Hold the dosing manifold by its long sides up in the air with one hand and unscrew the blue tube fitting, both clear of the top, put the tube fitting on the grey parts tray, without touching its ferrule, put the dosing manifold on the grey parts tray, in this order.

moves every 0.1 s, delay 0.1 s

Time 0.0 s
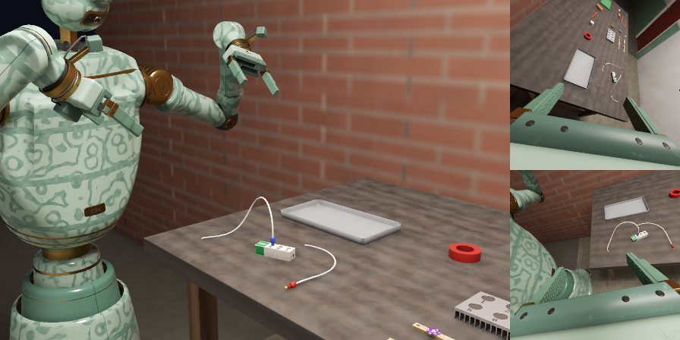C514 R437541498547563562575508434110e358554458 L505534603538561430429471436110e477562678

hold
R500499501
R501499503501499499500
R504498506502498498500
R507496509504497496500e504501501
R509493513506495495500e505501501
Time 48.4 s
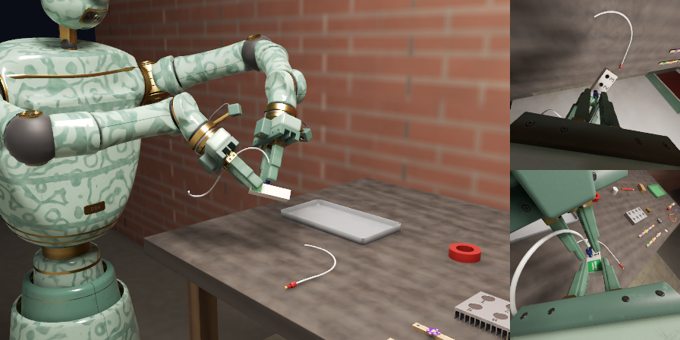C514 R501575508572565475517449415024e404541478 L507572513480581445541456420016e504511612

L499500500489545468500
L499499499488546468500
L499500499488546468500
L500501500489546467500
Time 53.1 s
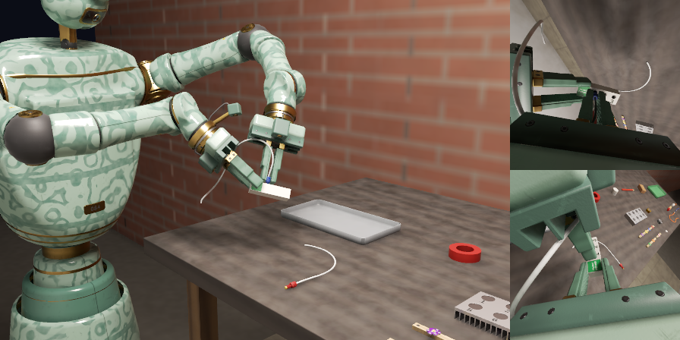C514 R501574509572565475517450415024e404541478 L507572512481581444596528508008e501504609

L500499501500501500510
L500498502497513492508
Re500500500 L499498503493530479500e504510506
L499499502490542471500
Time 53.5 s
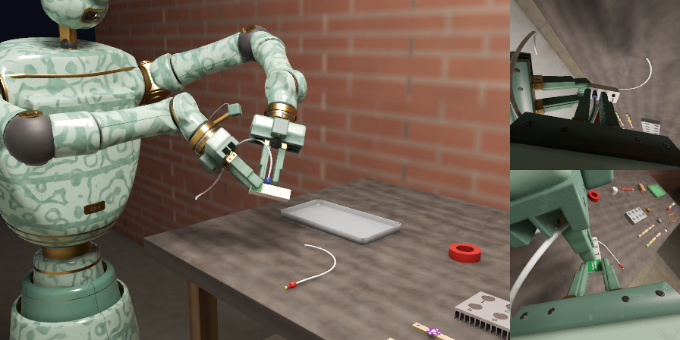C514 R501575508572565475516449415024e404541478 L507572513480581444598520495016e501504609

L500499501489545468500
L500499500489546468500
L499499500489546468500
L499500500489546467500e503510503
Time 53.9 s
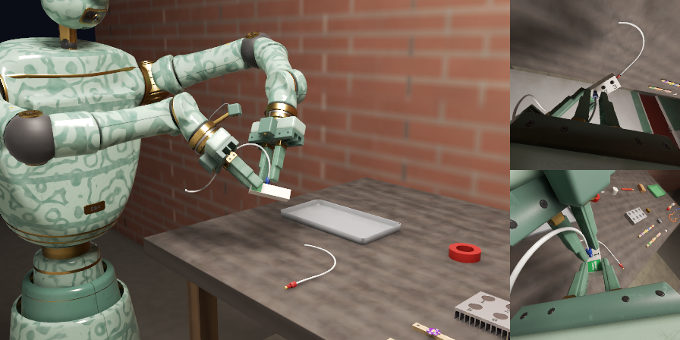C514 R501575508572565475516449415024e404541478 L507572513480581445572474435016e503509612

L499500500489545468500
L499500500489546468500
L500500500489545468500
L499500500489546468500e502509502
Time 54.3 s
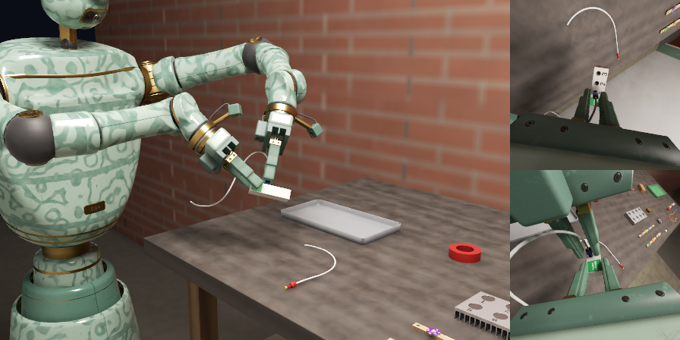C514 R502575508572565475517449415024e404541478 L507572513480581445509446417016e504512612

L499500500489546468500
L500500499488546468500e500501500
L499500499488545468500
L499499500489546468500
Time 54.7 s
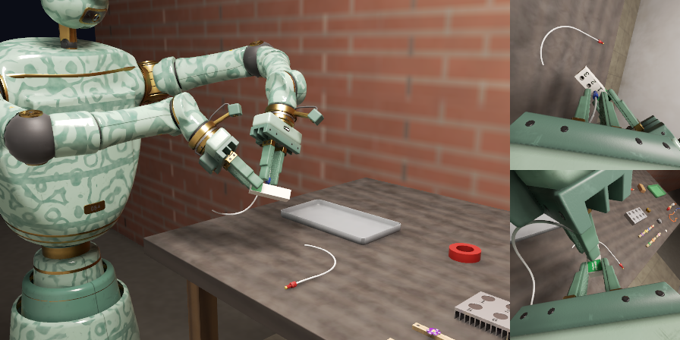C514 R502575508572565475517449415024e404541479 L507573512480581445427450453016e505515613

L499500500489546468500e500500499
L500500500489545468500
L499500500489546468500
L499499500491535476500
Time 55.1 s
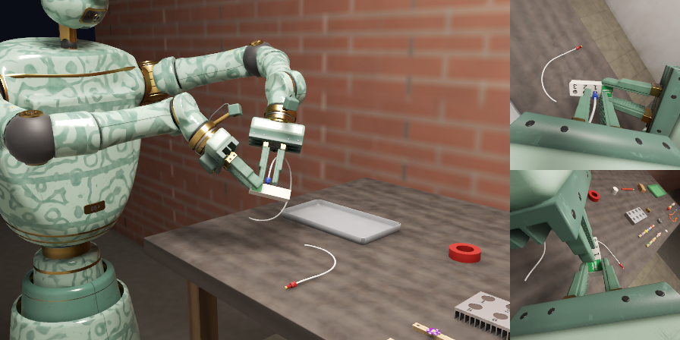C514 R502575508572565475517449415024e404541479 L506573512480581445403490520016e505515612

L499499500496516489500
hold
L499499500500500500483
hold
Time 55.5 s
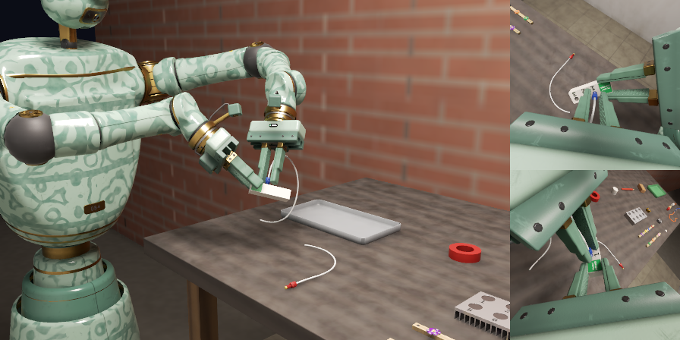C514 R502575508572565475517449415024e404541479 L506573512480581445409506542016e505515612

L500500501
hold
hold
L499499501503488508500
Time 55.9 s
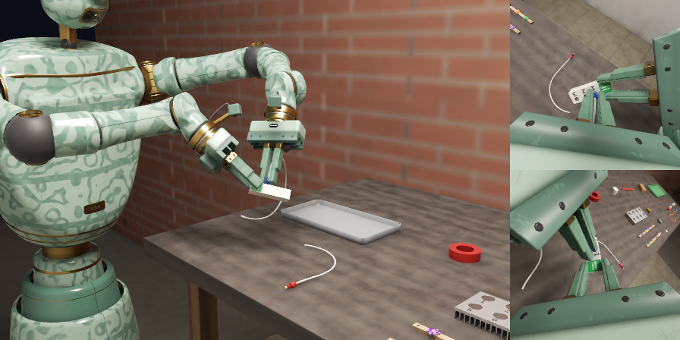C514 R502575508572565475517449415024e404541479 L506573512480581445409506542008e505515612

L499499500507470521500
L499499500510459529500
L500499500511455532500
L500499501511455532500
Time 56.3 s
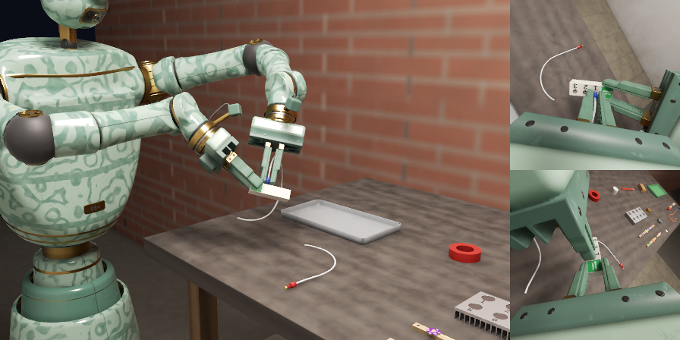C514 R501575508572565475517449415024e404541479 L506573512480581445403475498008e504513612

L499499501512454532500
L499499501512454532500e498493496
L499499500511455532500
L499500501511454532500
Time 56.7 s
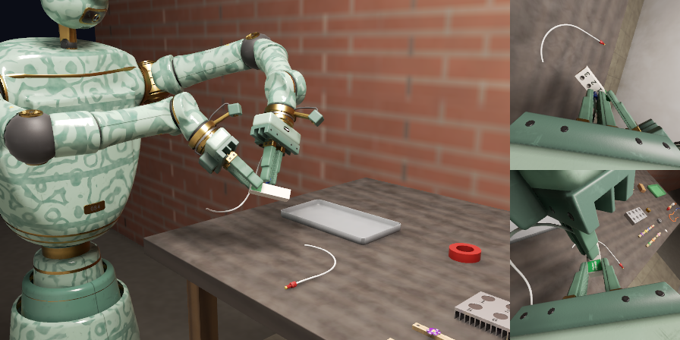C514 R501575508571565475517449415024e404541479 L506573512480581445447444436008e503509611

L499498501511454532500
L499498501511454532500e497492498
L499498501511454533500e499496499
L500498501511454533500e500499501
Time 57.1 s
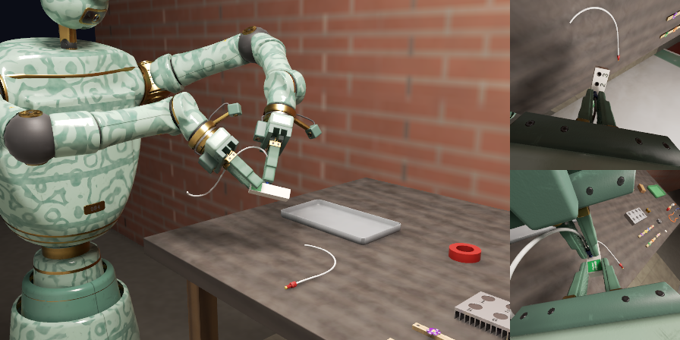C514 R501574508572565475517449416024e404541478 L506573512481581445515447417008e502506610

L500497502511454532500e500499501
L500498502511454532500e500499502
L500497501510454532500e500499502
L500497502510454532500e501500501
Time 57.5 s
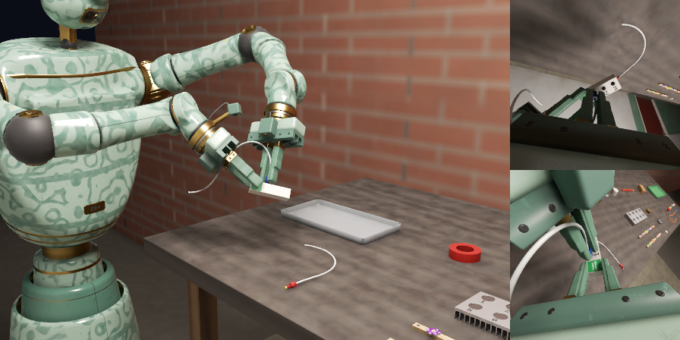C514 R502574509572565475517449415024e404541478 L507572513480581445587489452008e502505610

L500497502511455532500e500499501
L500497502508466524500
L500498502504484511500
L500498501501496503500
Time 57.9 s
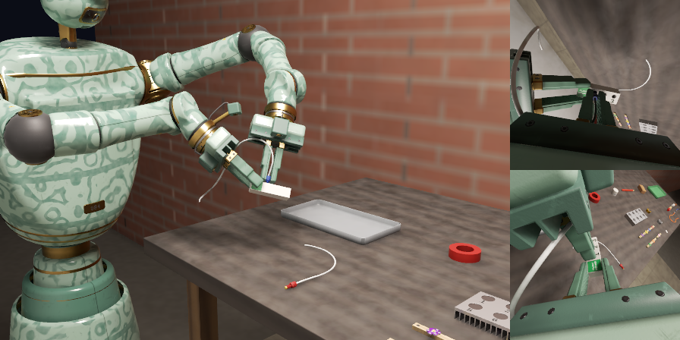C514 R502574509572565476517450415024e404541479 L507572513481581445596527506008e501504610

hold
L499499500500500500500
hold
hold
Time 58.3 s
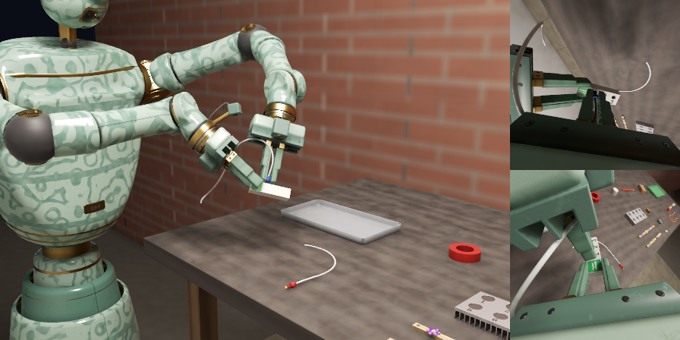C514 R501574509572565476517450415024e404541479 L506572513481581445596528508008e501504609

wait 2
L500498502496519487510
L500497502491538474508
L500498502489546468500e505513506
L500499500489546468500
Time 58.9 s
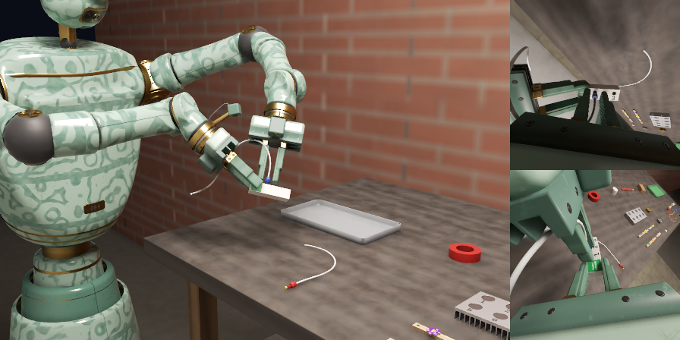C514 R501575508572565475516450415024e404541478 L507572513480581445598510480016e502505610

L500499500489546468500
L499499500489545468500
L499500500489545468500
L499500500489546468500e503511502
